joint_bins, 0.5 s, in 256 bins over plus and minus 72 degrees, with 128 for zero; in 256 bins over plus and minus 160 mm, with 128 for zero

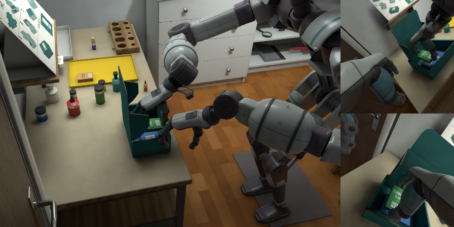R joints 90 18 -70 104 25 -94 71, 744 104 909, 7 0 -100, 100 0 7, 80, tips 22 6 153, 30 106 155, 6 106 154. L joints 90 74 -65 122 60 -53 34, 686 303 980, 14 -4 -99, -93 34 -14, 70, tips 22 -13 153, 29 -103 155, 6 -103 154. Torso joints 430. Base. Camera 980 1175 1913, -21 -72 -66, -96 26 2

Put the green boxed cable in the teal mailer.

124 127 126 120 128 135 127 139 128 128 128 128 128 128 128 128 128 128 128 128 128 128 128 128 149 128 128 128 128 128 128 128 128 128 128 128 128 128
